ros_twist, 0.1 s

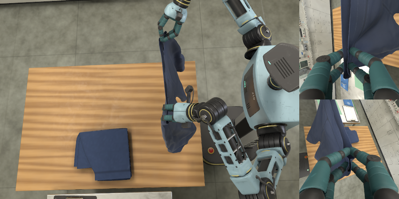R 477 -181 1430, 45 56 -69, 89 -27 36, 0, tips 19 -3 130, 19 6 133, -19 6 133, -19 -7 133. L 478 127 1417, 60 -18 -78, -79 0 -61, 0, tips 20 8 132, 19 -7 133, -19 -10 133, -19 5 132. Base. Camera 499 382 2420, 4 -30 -95, -100 2 -5

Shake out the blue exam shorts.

right_twist: {linear: {x: 0.218, y: -0.002, z: 0.191}, angular: {x: 0.00, y: 0.00, z: 0.00}}
right_gripper: {position: 0.000}
right_thumb: {thumb_x: 0.000, thumb_y: 0.000, thumb_z: 0.000}
right_index: {index_x: 0.000, index_y: 0.000, index_z: 0.000}
right_middle: {middle_x: 0.000, middle_y: 0.000, middle_z: 0.000}
right_ring: {ring_x: 0.000, ring_y: 0.000, ring_z: 0.000}
left_twist: {linear: {x: 0.217, y: 0.001, z: 0.190}, angular: {x: 0.00, y: 0.00, z: 0.00}}
left_gripper: {position: 0.000}
left_thumb: {thumb_x: 0.000, thumb_y: 0.000, thumb_z: 0.000}
left_index: {index_x: 0.000, index_y: 0.000, index_z: 0.000}
left_middle: {middle_x: 0.000, middle_y: 0.000, middle_z: 0.000}
left_ring: {ring_x: 0.000, ring_y: 0.000, ring_z: 0.000}
cmd_vel: {linear: {x: 0.000, y: 0.000}, angular: {z: 0.00}}
